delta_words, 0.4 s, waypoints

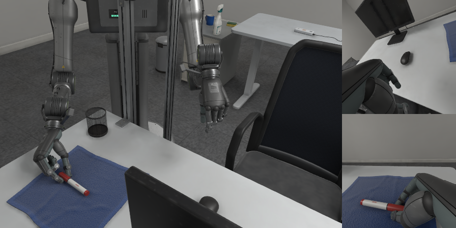R -326 724 663, 51 77 -39, -59 -1 -81, 3, tips 19 40 149, 19 70 150, 8 52 81, -12 48 72, -25 48 65. L 153 594 812, 0 100 0, -19 0 98, 24, tips 18 -27 148, 18 -84 149, 7 -52 88, -12 -48 79, -25 -46 71. Camera 1482, 3 56 82, 100 -5 0

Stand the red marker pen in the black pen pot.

R up 6 tipaway 0 close 3t499511497i502489496m500500495r500501496l500500497 L right 0 close 1t500500499i500500500m500500500r500500500l500500500
